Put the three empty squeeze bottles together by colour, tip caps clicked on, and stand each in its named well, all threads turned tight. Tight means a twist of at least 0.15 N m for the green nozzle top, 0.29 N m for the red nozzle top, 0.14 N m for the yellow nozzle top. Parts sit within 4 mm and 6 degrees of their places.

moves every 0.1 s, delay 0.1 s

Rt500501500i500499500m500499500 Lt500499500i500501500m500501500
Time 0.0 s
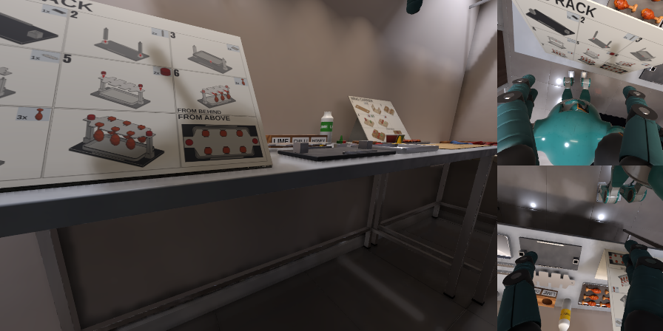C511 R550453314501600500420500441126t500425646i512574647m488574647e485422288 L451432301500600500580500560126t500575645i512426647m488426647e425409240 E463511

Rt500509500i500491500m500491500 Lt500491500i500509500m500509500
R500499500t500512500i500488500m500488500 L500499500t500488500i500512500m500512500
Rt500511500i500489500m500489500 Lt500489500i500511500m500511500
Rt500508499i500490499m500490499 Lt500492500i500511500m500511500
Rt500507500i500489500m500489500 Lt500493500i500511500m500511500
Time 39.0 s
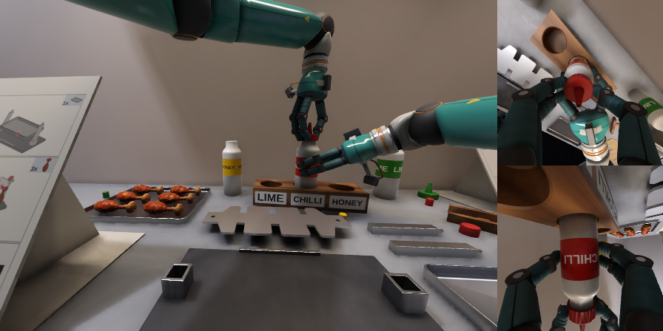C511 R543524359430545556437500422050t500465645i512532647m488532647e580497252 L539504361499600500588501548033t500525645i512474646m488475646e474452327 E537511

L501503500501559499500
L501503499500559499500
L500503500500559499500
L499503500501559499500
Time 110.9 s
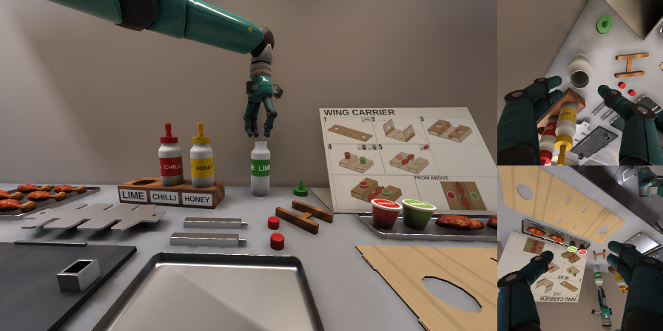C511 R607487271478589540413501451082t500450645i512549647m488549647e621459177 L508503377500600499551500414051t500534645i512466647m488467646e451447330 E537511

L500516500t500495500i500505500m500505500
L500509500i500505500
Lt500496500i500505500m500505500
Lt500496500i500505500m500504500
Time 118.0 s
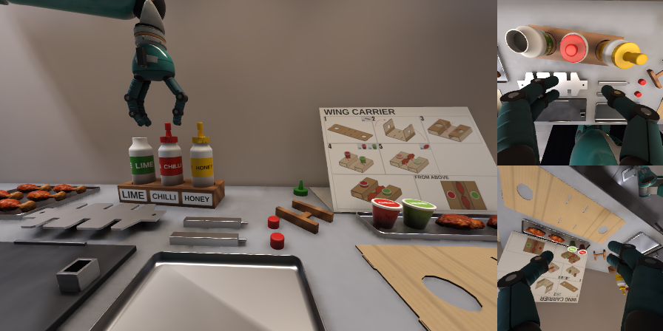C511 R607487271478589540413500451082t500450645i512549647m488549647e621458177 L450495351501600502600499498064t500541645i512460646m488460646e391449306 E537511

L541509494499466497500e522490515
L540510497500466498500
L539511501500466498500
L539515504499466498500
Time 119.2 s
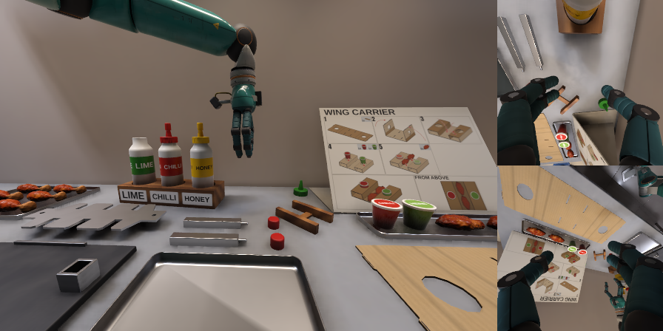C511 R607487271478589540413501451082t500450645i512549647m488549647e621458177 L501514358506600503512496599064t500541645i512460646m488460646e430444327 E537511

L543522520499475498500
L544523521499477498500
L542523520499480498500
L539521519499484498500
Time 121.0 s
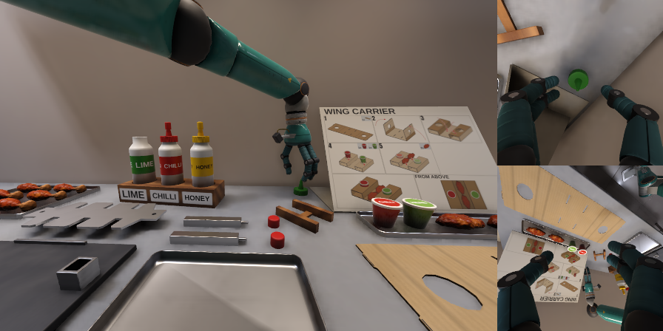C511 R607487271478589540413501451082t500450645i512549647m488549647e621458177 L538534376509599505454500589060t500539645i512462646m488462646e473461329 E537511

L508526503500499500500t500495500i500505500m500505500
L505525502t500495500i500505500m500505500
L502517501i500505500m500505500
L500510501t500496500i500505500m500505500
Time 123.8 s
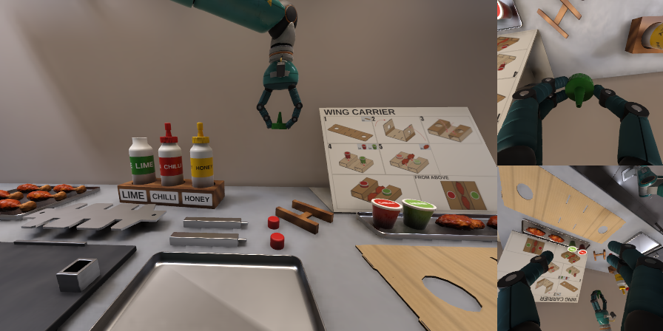C511 R607487271478589540413500451082t500450645i512549647m488549647e621458177 L520494370502600509402500519034t500527645i512475646m488476646e457436325 E537511

L493479497500495501500
L496486498
L498493499500499500500
L499497500
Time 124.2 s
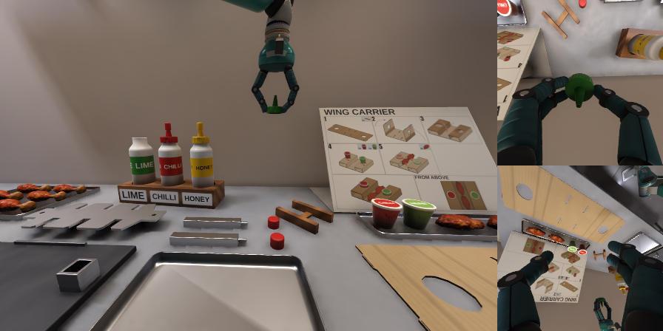C511 R607487271478589540413500451082t500450645i512549647m488549647e621458177 L517485369501600510401500512034t500527645i512475646m488476646e454431323 E537511

hold
L500500500
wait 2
B499501500
B498504501
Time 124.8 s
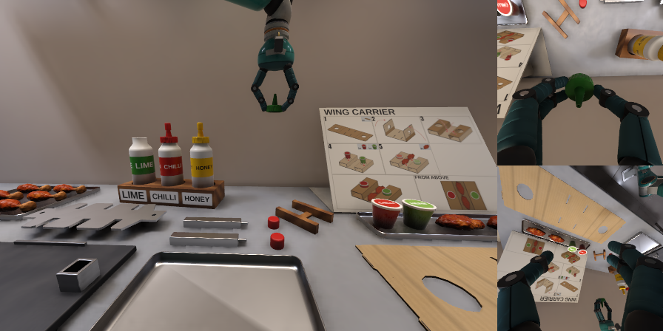C511 R607487271478589540413500451082t500450645i512549647m488549647e621458177 L517485369501600510401500512034t500527645i512475646m488476646e454431323 E537511

B495508502
B492513502
B489518503
B487522504
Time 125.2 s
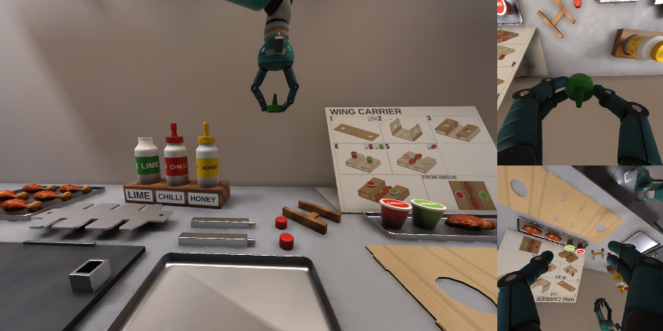C511 R607487271478589540413500451082t500450645i512549647m488549647e622458177 L517485369501600510401500512034t500527645i512475646m488476646e455431323 E537511

B485525504
B482528505
B481531506
B479533506
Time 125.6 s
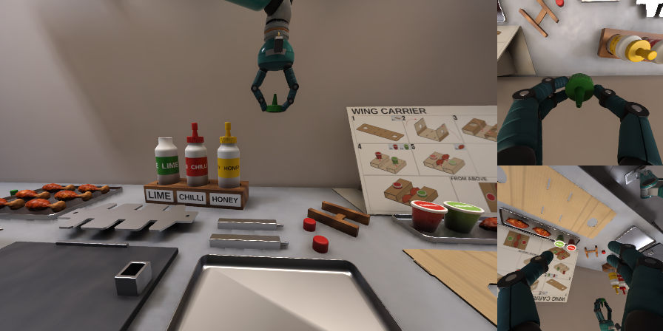C511 R607487271478589540413500451082t500450645i512549647m488549647e623458177 L517485369501600510401500512034t500527645i512475646m488476646e456431323 E537511

B478535506
B477537506
B477538507
B477538507
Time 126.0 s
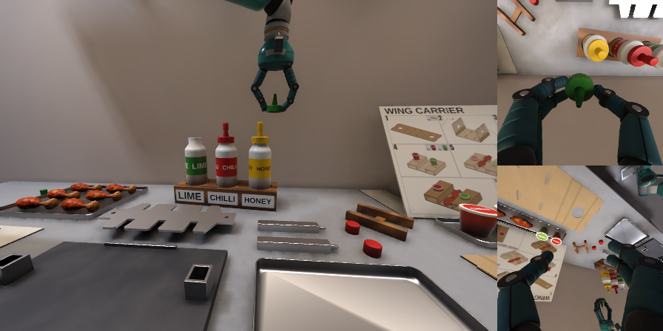C511 R607487271478589540413500451082t500450645i512549647m488549647e623458177 L517485369501600510401500512034t500527645i512475646m488476646e456431323 E537511

B477537507
B477536506
B478536506
B479534506
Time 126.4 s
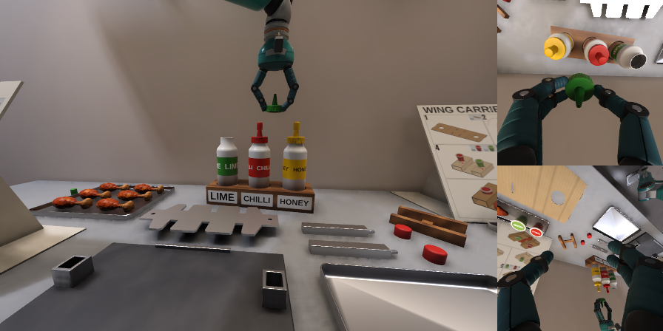C511 R607487271478589540413500451082t500450645i512549647m488549647e623458177 L517485369501600510401500512034t500527645i512475646m488476646e456431323 E537511

B481532506
B482529505
B484525505
B487521504
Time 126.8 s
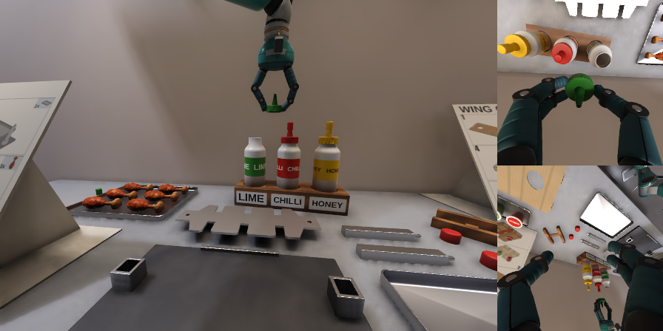C511 R607487271478589540413500451082t500450645i512549647m488549647e623458177 L517485369501600510401500512034t500527645i512475646m488476646e456431323 E537511

B489518503
B491514502
L501500500 B494510502
B497505501
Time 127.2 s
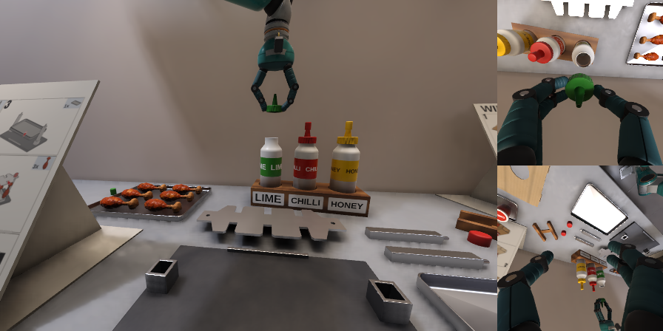C511 R607487271478589540413501451082t500450645i512549647m488549647e622458177 L517485369501600510401500512034t500527645i512475646m488476646e455431323 E537511

hold
hold
hold
hold
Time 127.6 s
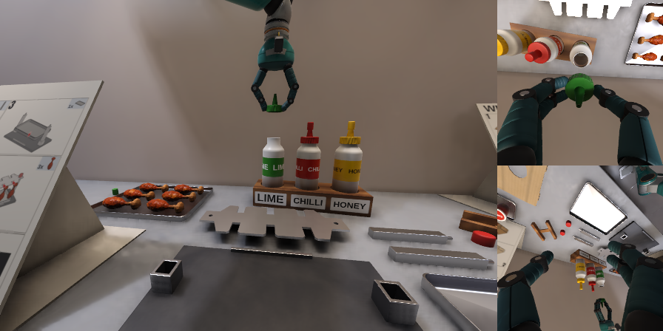C511 R607487271478589540413500451082t500450645i512549647m488549647e621458177 L517485369501600510401500512034t500527645i512475646m488476646e454431323 E537511

hold
R496501504503499502500 L499508500499498500500
R491503509506498504500 L499517500497496500500
R482505515511496508500 L499524501494494500500
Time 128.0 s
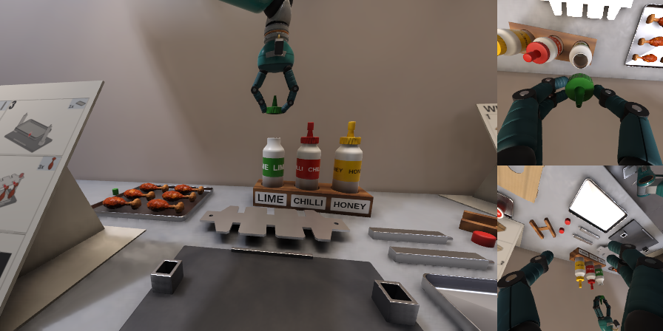C511 R605488272476587542413500450082t500450645i512549647m488549647e621459177 L517487369501600509400500510034t500527645i512475646m488476646e454432323 E537511

R474506522516495512500 L499526501493493500500
R467509526518495515500 L499522501495494500500
R463510528519496517500 L499515500497497500500
R461510528519498519500 L499508500499499500500
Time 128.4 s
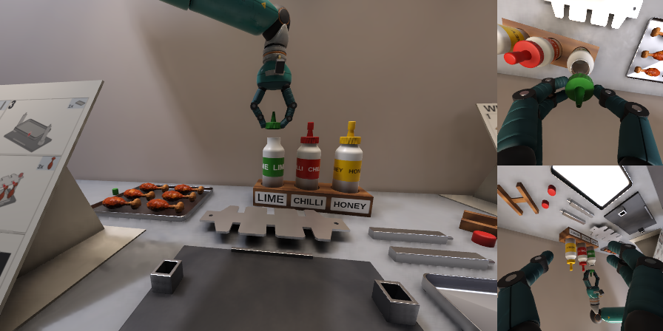C511 R593490282458570558417497444082t500450645i512549647m488549647e622465176 L516497369500600501400500501034t500527645i512475646m488476646e455437325 E537511

R460511527517500520500 L499504500
R458511527515502520500 L500501500
R458512527514504520500
R457512527512506521500
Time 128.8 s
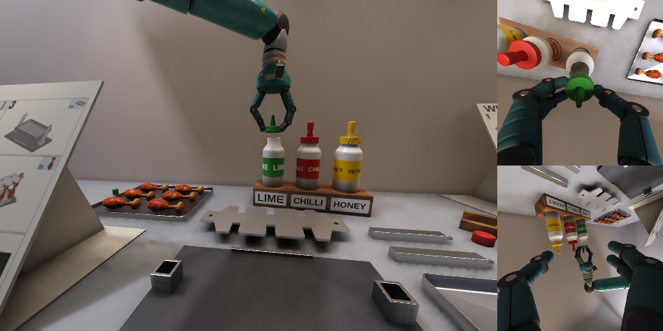C511 R575494295443540572419488443082t500450645i512549647m488549647e623478179 L516498369500600500400500501034t500527645i512475646m488476646e455437326 E537511

R458512526509507521500
R464510523506507517500
R469509519504506513500
R471507516503506512500
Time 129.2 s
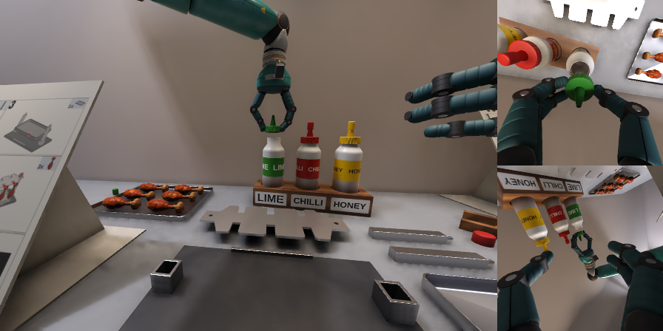C511 R558499305443514581419472448082t500450645i512549647m488549647e621490189 L516498369500600500400500501034t500527645i512475646m488476646e455437326 E537511

R469507516501506512500e498463539
R469508519500508511500e492470546
R466512521498510510500e486485551
R461513524496512509500e479492558
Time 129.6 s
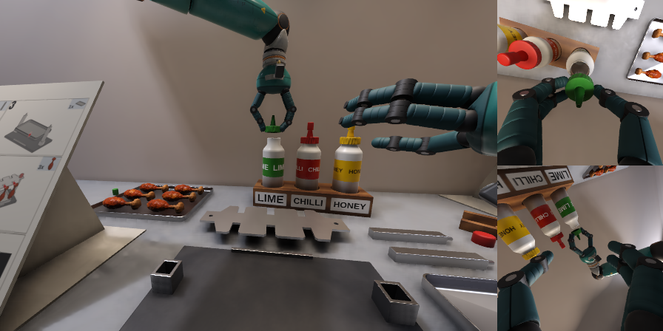C511 R544502313450503586421459455082t500450645i512549647m488549647e620479205 L516498369500600500400500501034t500527645i512475646m488476646e455438326 E537511

R456515528493514508500e469495565
R454514531491515503500e459491568
R455514532489516498500e450487566
R458516532487518493500e441482562
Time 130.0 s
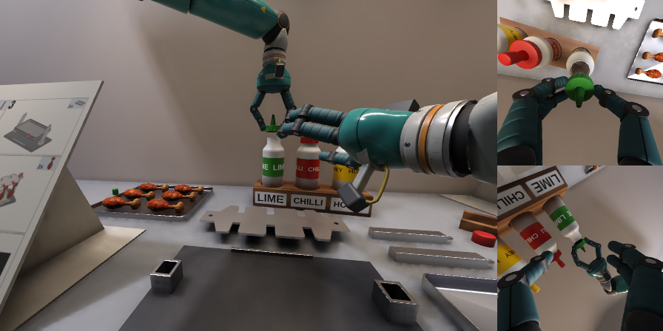C511 R526508326468509594417449476082t500450645i512549647m488549647e607476232 L516498369500600500400500501034t500527645i512475646m488476646e455437326 E537511

R462514532486519489500e432476555
R468514532485520485500e426474546
R474513531484521481500
R481511527484522480500
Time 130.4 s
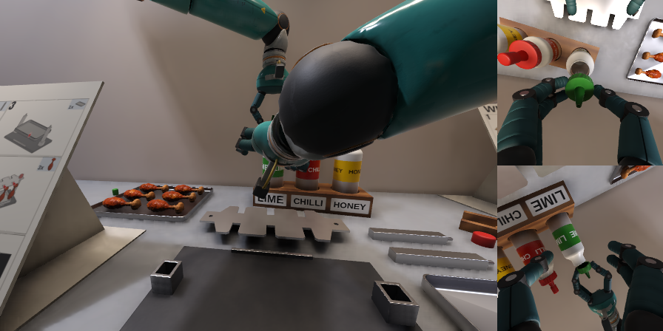C511 R512515340499530595407464510082t500450645i512549647m488549647e579468255 L516499369500600500400500501034t500527645i512475646m488476646e455438326 E537511

R487509523485523481500
R492507517488520485500
R496505512492517490500
R499503508495512494500
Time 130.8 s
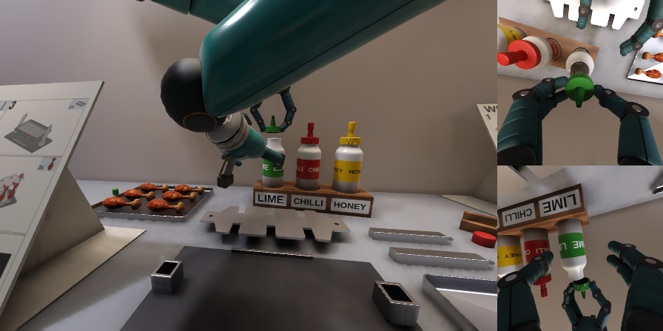C511 R508518349537543582410493544082t500450645i512549647m488549647e548465264 L516499369500600500400500501034t500527645i512475646m488476646e455438326 E537511

R499501504497508496500
R500500502498505498500
R500501501
hold
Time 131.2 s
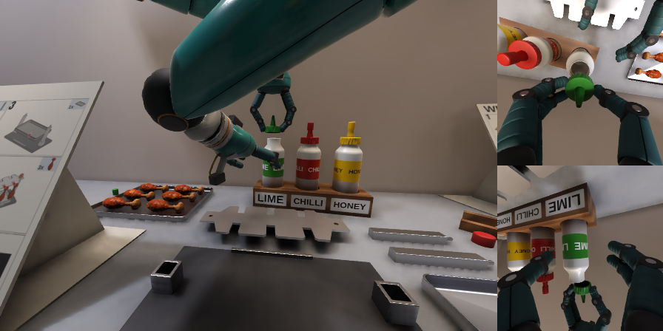C511 R508519350548545575416500554082t500450645i512549647m488549647e536468264 L516498369500600500400500501034t500527645i512475646m488476646e455438326 E537511

hold
hold
hold
R500500501500500499500
hold
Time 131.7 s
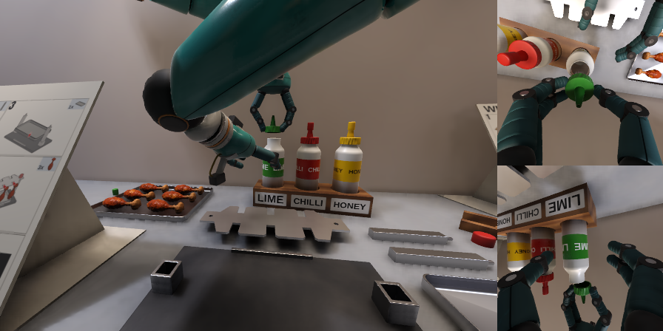C511 R508519350548545576416500554082t500450645i512549647m488549647e536468264 L516498369500600500400500501034t500527645i512475646m488476646e455438326 E537511

R500500500
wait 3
R500500499
R500499498
hold
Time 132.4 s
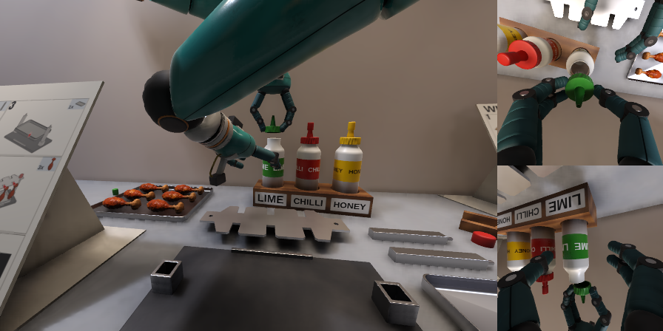C511 R508519350548544575416500554082t500450645i512549647m488549647e536469264 L516499369500600500400500501034t500527645i512475646m488476646e455438326 E537511

hold
hold
R507499505t500506500i500496500m500496500 L500502493
R513499510 L500505487
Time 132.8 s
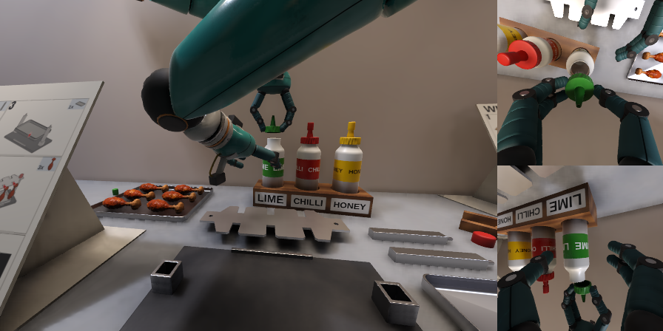C511 R508518350548544576416500554082t500450645i512549647m488549647e536468264 L516499368500600500400500501034t500527645i512475646m488476646e455438326 E537511

R519503518500501501500m500496500 L501509488500499501500
R519509523i500496500m500496500 L500513493
R516510521i500496500m500496500 L500511497499500500500
R511509516t500502500i500496500m500495500 L499507500
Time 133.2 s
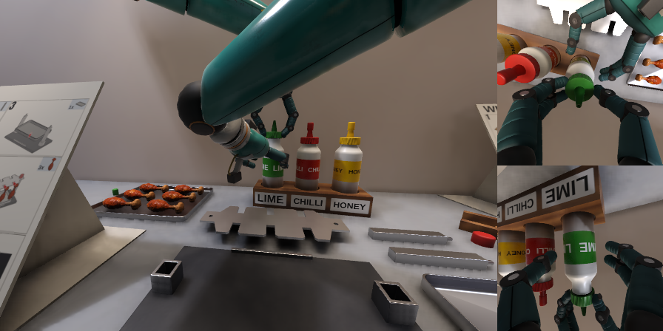C511 R516521358549545575416500555072t500456645i512545647m488544647e538471265 L516503364499600500400499500034t500527645i512475646m488476646e453437326 E537511

R506505510501499500500t500504500i500496500m500495500
R503503505t500505500i500495500m500495500
R501501502t500505500i500495500m500495500
Rt500505500i500495500m500495500
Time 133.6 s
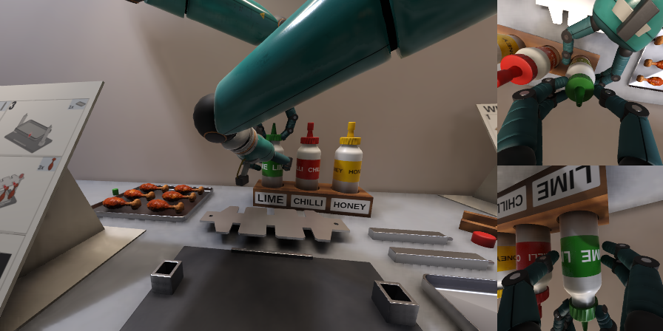C511 R518523362548544576416500554062t500460645i512540647m488539647e537474265 L516504364500600500400500500034t500527645i512475646m488476646e453438326 E537511

Rt500505500i500495500m500495500
Rt500505500i500495500m500495500
Rt500505500i500494500m500499500
Rt500503499i500498499m500497499
Rt500509498i500493498m500492498
Rt500515496i500488497m500487497
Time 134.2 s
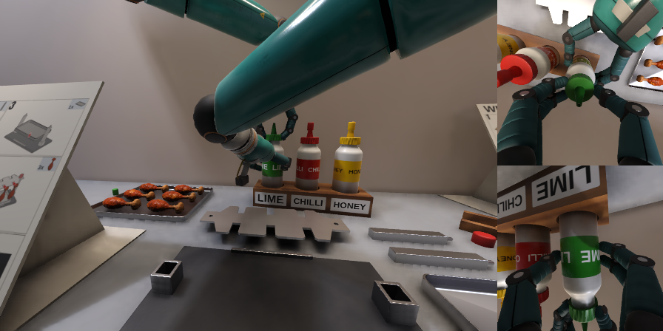C511 R518523362548544576416500554053t500465645i512534646m488535647e537474264 L516504364500600500400500500034t500527645i512475646m488476646e453438326 E537511

Rt500517496i500487497m500486497
Rt500517496i500487497
Ri500487498m500486498
L500501500
L500502500500502500500
L500503500500514500500
L501503500500529500500
L501503501500543500500
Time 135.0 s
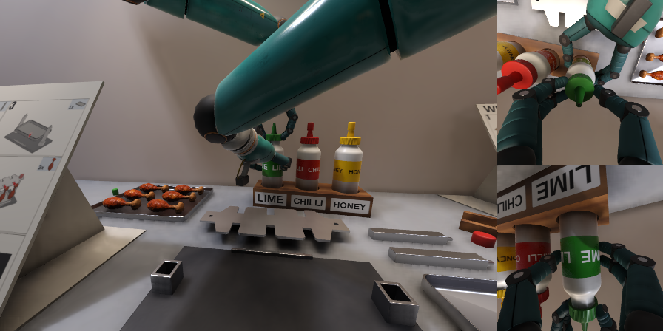C511 R518523362548544576416500554051t500466645i512534646m488534647e537475265 L516504364500600500401500514034t500527645i512475646m488476646e452438326 E537511

L501503501500553501500
L500504501500558500500
L501504500500558500500e498506502
L500503500500558500500e499505502
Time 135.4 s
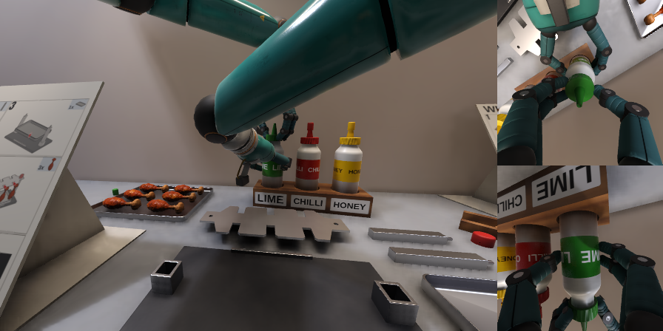C511 R519523362548544576416499554051t500466645i512534646m488534647e537475265 L517504364500600500439501579034t500527645i512475646m488476646e452441328 E537511

Re498496500 L501503500500558501500
L501503501501559500500
L501503501501558500500
L500504500500558500500
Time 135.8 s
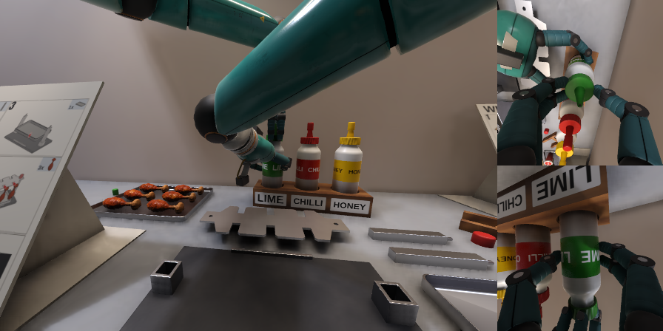C511 R519523362548544576416499554051t500466645i512534646m488534647e537474264 L517504364500600500519500598034t500527645i512475646m488476646e452443329 E537511

L501504499500559500500
L501503500501559500500
L501503500501559500500e499503501
L501503500500559499500
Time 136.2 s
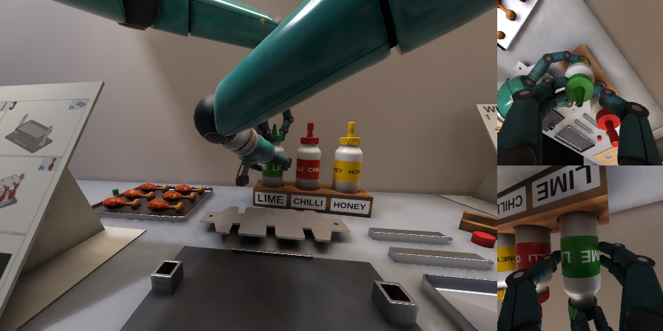C511 R519523362548544576416499554051t500466645i512534646m488534647e537474265 L517504364499600499586501550034t500527645i512475646m488476646e451446330 E537511

L501503500500559499500
L500503500501558499500
L500503499501559499500
L500503499500558499500e497503501
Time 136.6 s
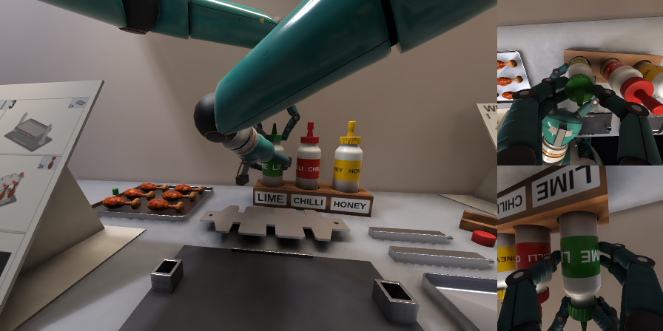C511 R518522362548544576416499554051t500466645i512534646m488533647e537473265 L517504363499600500595501468034t500527645i512475646m488476646e451448330 E537511

L500503500500558500500
L500503500500558500500
L500503500499558499500
L500503501499559499500
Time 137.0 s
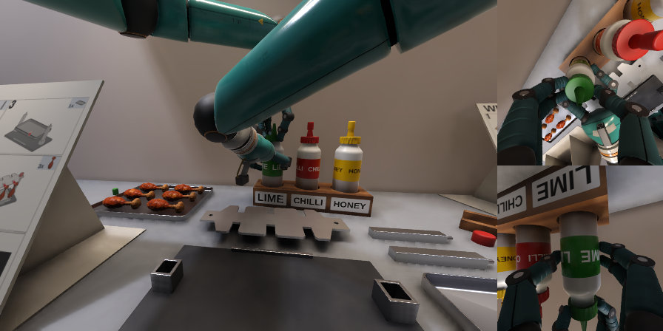C511 R518522362548544576416499554051t500466645i512534646m488533647e537473265 L516504363499600500538501408034t500527645i512475646m488476646e450449331 E537511

L500503501500559500500e500504501
L500503500500558500500
L500503500500556500500
L500503501500547500500
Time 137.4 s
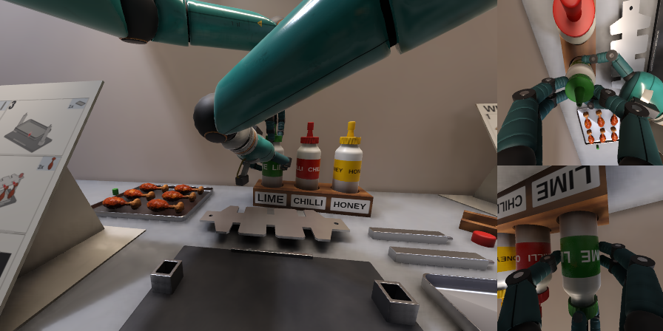C511 R518523362548544576416499554051t500466645i512534646m488534647e537474265 L516505364500600500456500410034t500527645i512475646m488476646e450451331 E537511

L500503501500535500500
L500503500499519500500
hold
hold
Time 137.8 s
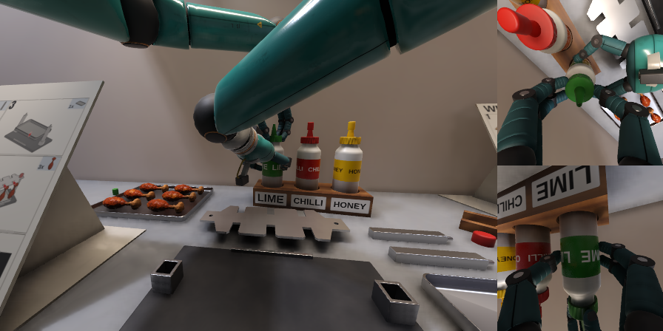C511 R518523362548544576416499554051t500466645i512534646m488534647e537474265 L516505364500600500423500436034t500527645i512476646m488476646e450453332 E537511

L500502501t500488497i500510498m500509498
Lt500496499i500503499m500503499
L500502500t500501500i500499500m500499500
L500502500500498500500t500502500i500498500m500498500
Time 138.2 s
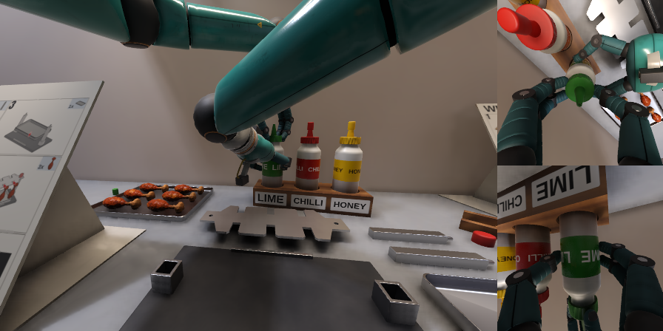C511 R518523362548544576416499554051t500466645i512534646m488534647e537474265 L516505364500600500423499436035t500527645i512475646m488476646e450453332 E537511

L500502500500486500500t500503500i500497500m500497500
L500503500500471500500t500504500i500496500m500496500e499496499
L500502499500457500500m500496500
L500500499500447500500t500502500i500497500
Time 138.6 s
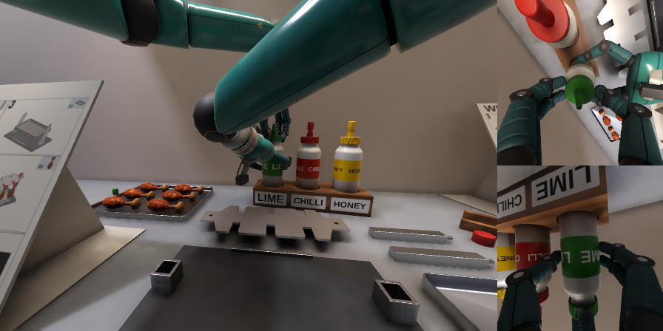C511 R518522362548544576416500554051t500466645i512534646m488534647e537473265 L516505364500600500445499416043t500531645i512471646m488472646e450452332 E537511

L501499499500444500500i500498500m500498500
L501500499500443500500m500498500
L501500500500442500500i500499500e501493498
L501500500500442500500i500499500
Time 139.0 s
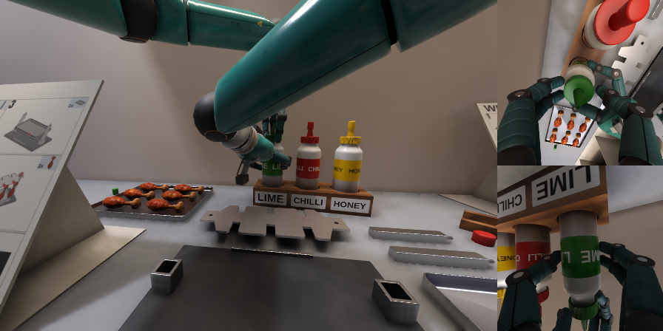C511 R518522362548544576416500554051t500466645i512534646m488534647e537473265 L517505363500600500525500403046t500532645i512469646m488469646e450451331 E537511

L501499500500442500500
L501501500500443500500
L501500500500443500500
L501500500499442500500
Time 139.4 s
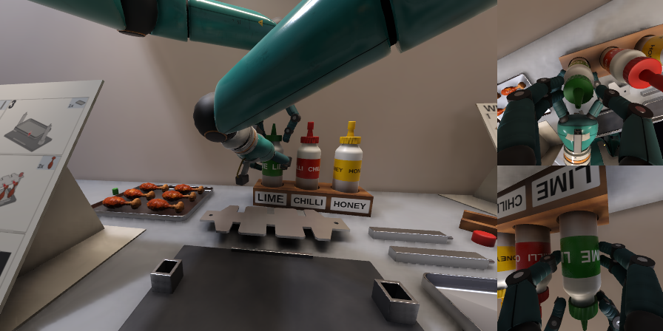C511 R518522362548544576416500554051t500466645i512534646m488534647e537473265 L517505363500600500589500455047t500532645i512469646m488469646e450449331 E537511

L501500501499442500500e503494498
L500500501500442501500
L500500501500442501500
L500501501500442500500
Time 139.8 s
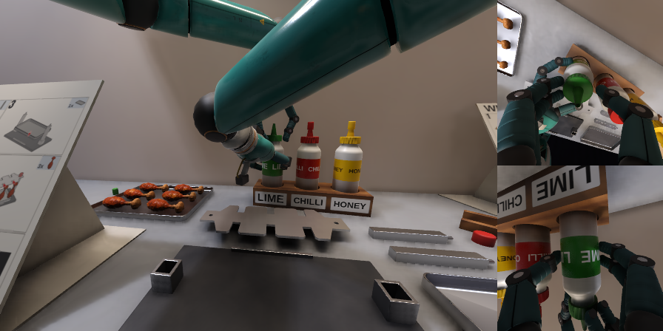C511 R518522362548544576416500554051t500466645i512534646m488534647e537473265 L517505364500600500592501539047t500532645i512468646m488469646e451446330 E537511

L500500501500443500500
L499499501500443500500e502491497
L500500501500442500500
L500500500500442500500
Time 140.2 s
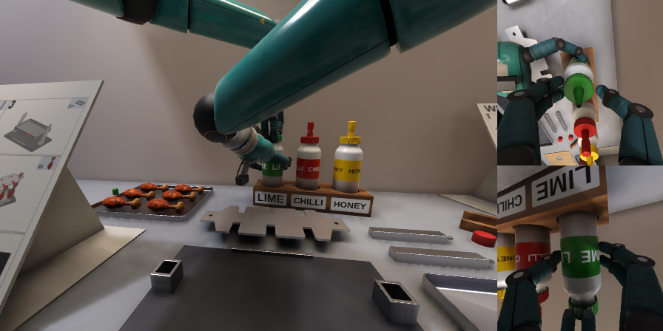C511 R518522362548544576416500554051t500466645i512534646m488534647e537474265 L517505364500600500531500595047t500532645i512468646m488469646e451445329 E537511

L499501500500443500500
L499500500500444500500
L499500500500454500500
L500500500500467500500
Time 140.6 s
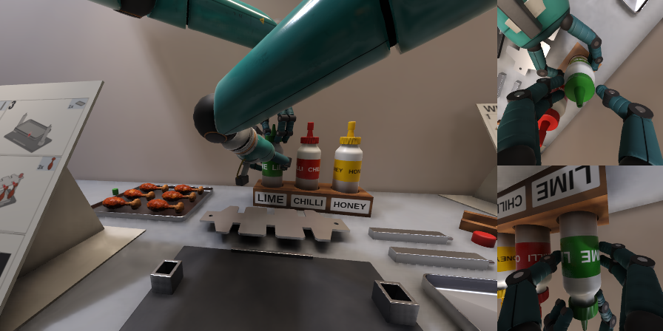C511 R518523362548544576416500554051t500466645i512534646m488534647e537474265 L517505364500600500451500587047t500532645i512468646m488469646e452442328 E537511

L500500500500482500500
hold
hold
hold
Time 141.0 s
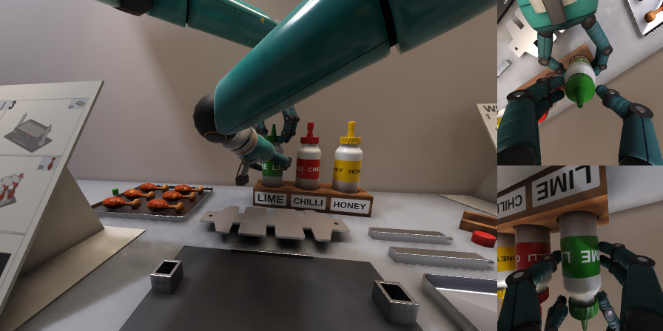C511 R518523362548544576416500554051t500466645i512534646m488534647e537474265 L517505364500600500433500574047t500532645i512468646m488469646e452442328 E537511

Lt500496500i500505500m500504500
hold
Lt500496500
Lt500496500i500505500m500504500
Lt500501500i500505500m500504500
Lt500501500i500499500
